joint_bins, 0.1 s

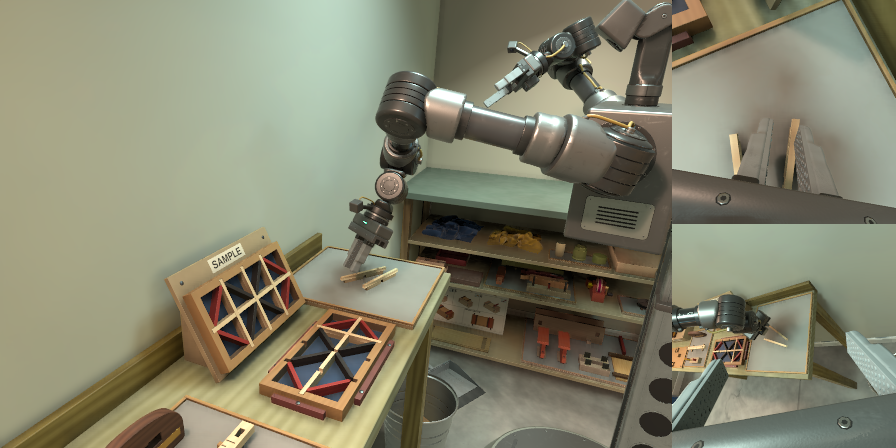R joints 127 43 -59 143 -73 10 14, 392 -109 452, 56 60 -58, 42 -80 -42, 110. L joints 107 23 -130 104 -76 -12 50, 556 335 60, 24 43 -87, 88 -48 0, 22. Torso joints 727. Camera 32 1214 509, 52 -79 -32, -83 -55 2

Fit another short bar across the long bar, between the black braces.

128 128 128 128 128 128 128 255 126 125 129 124 127 130 131 50 128
